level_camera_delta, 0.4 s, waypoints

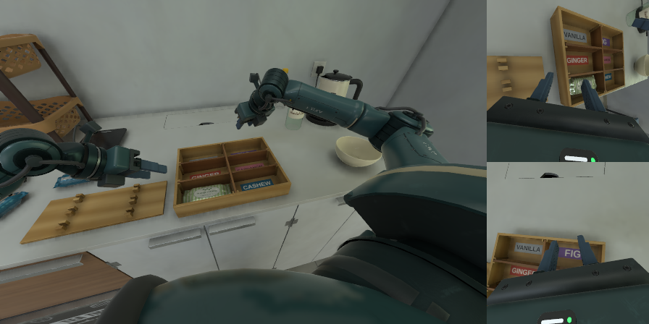R 4 289 526, -33 78 53, 85 1 52, 37. L -240 309 303, 42 74 52, 89 -44 -10, 54. Base. Head -30 42. Camera 1347, 0 67 74, 100 0 0

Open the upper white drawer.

R484511500501509500500 L455513505495449470494 B500500500
